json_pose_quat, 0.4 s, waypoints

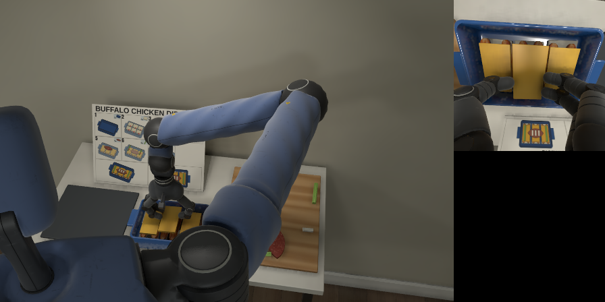R 670 -241 73, 0 0 -100, 42 91 0, 49, tips 0 -39 162, 15 33 160, -15 33 160. Camera -334 -163 1332, 69 -19 -70, -28 -96 -2
{"arm": {"position": [0.670, -0.241, 0.073], "rotation": [0.001, -0.213, -0.977, 0.001], "gripper": 0.049, "thumb": [0.000, -0.039, 0.162], "index": [0.015, 0.033, 0.160], "middle": [-0.015, 0.033, 0.160]}}

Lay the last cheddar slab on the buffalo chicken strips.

{"arm": {"position": [0.670, -0.241, 0.055], "rotation": [0.000, -0.212, -0.977, 0.000], "gripper": 0.034, "thumb": [0.000, -0.037, 0.162], "index": [0.015, 0.031, 0.160], "middle": [-0.015, 0.031, 0.161]}}
